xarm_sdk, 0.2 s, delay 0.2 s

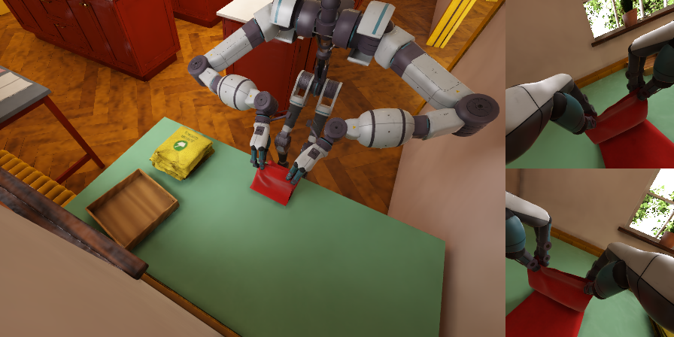R 676 12 154, 32 24 -92, 94 6 34, 0, tips 21 50 154, 29 68 156, 5 61 155. L 675 150 153, 31 -23 -92, -94 5 -33, 0, tips 20 -44 154, 31 -61 154, 6 -60 154. Base. Camera 1228 254 974, -51 -26 -82, -49 87 2
right.set_servo_cartesian([675.6, 11.5, 154.2, 159.7, -12.0, 97.9])
right.set_gripper_position(0)
right.move_thumb(21.5, 49.8, 154.1)
right.move_index(29.3, 67.7, 155.8)
right.move_middle(5.2, 61.2, 154.9)
left.set_servo_cartesian([675.5, 149.9, 153.0, -160.2, -11.7, -97.2])
left.set_gripper_position(0)
left.move_thumb(20.4, -44.1, 154.1)
left.move_index(31.1, -61.1, 154.4)
left.move_middle(5.6, -60.0, 154.2)
base.move(0.0, 0.0, 0.0)

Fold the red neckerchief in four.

right.set_servo_cartesian([654.7, 11.4, 133.0, 154.2, -11.2, 99.0])
right.move_thumb(23.4, 72.8, 145.6)
right.move_index(28.9, 51.0, 149.2)
right.move_middle(6.6, 53.6, 151.3)
left.set_servo_cartesian([655.3, 150.4, 132.0, -154.7, -11.2, -98.2])
left.set_gripper_position(4)
left.move_thumb(23.2, -68.3, 145.6)
left.move_index(29.1, -47.7, 148.9)
left.move_middle(6.3, -54.4, 151.4)
base.move(0.1, -0.2, 0.0)
